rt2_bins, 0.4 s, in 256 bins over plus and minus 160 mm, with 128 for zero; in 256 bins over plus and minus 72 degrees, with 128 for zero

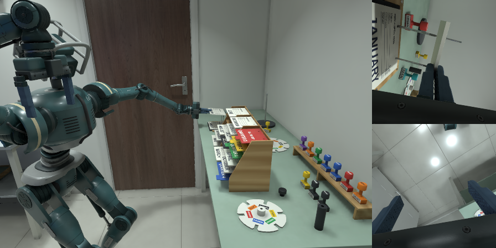R 356 -323 447, 0 0 -100, 0 100 0, 110. L 485 785 117, 94 33 -11, 10 4 99, 4. Base. Camera 878 -765 594, -33 88 -33, 94 33 -4

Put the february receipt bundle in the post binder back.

0 128 128 128 128 128 128 0 128 128 123 128 128 128 254 128 128 128
